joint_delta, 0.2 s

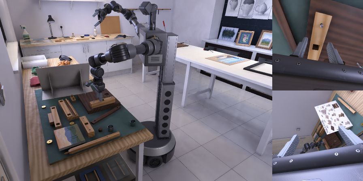R joints 148 61 -114 108 -44 24 -1, 549 -283 592, 60 62 -50, -1 -63 -78, 110. L joints 96 48 -116 102 -68 -1 -13, 498 367 104, 1 0 -100, 41 -91 1, 54. Torso joints 795. Base. Camera 372 1572 736, -11 -89 -43, -99 12 1

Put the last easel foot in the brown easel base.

R500499500500500500500500 L508502503504492507502500
